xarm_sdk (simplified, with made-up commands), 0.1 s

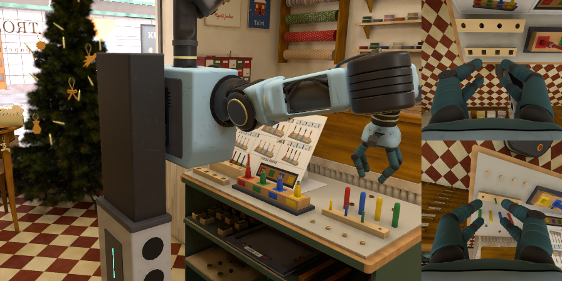R 389 -355 198, 12 13 -98, -26 96 9, 30, tips 19 -23 131, 19 24 131, -19 23 131, -19 -22 131. L 371 280 195, 0 -1 -100, 0 -100 1, 30, tips 18 23 131, 19 -23 131, -19 -23 131, -19 23 131. Base. Camera -482 -802 481, 60 77 -23, 79 -61 1
right.set_servo_cartesian([389.0, -354.9, 197.9, 174.7, 8.5, -165.4])
right.set_gripper_position(229)
right.move_thumb(18.7, -22.8, 130.9)
right.move_index(18.6, 23.6, 131.1)
right.move_middle(-18.6, 23.0, 131.2)
right.move_ring(-18.6, -22.5, 130.9)
left.set_servo_cartesian([370.6, 280.4, 195.1, 179.6, 0.0, 0.2])
left.set_gripper_position(229)
left.move_thumb(18.1, 23.0, 130.6)
left.move_index(18.6, -23.3, 131.1)
left.move_middle(-18.6, -22.6, 131.3)
left.move_ring(-18.6, 22.8, 131.2)
base.move(0.0, 0.0, 0.0)

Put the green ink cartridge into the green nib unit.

right.set_servo_cartesian([395.4, -352.7, 179.5, 167.8, 8.2, -172.4])
right.set_gripper_position(226)
right.move_thumb(18.7, -23.0, 131.0)
right.move_index(18.6, 23.1, 130.5)
right.move_middle(-18.6, 23.6, 130.8)
right.move_ring(-18.6, -22.8, 131.0)
left.set_servo_cartesian([370.5, 280.2, 194.9, 179.7, 0.0, 0.2])
left.set_gripper_position(228)
left.move_thumb(18.1, 23.8, 130.5)
left.move_index(18.6, -23.3, 131.2)
left.move_middle(-18.6, -22.4, 131.2)
left.move_ring(-18.6, 23.1, 131.2)
base.move(0.0, -0.1, 0.0)
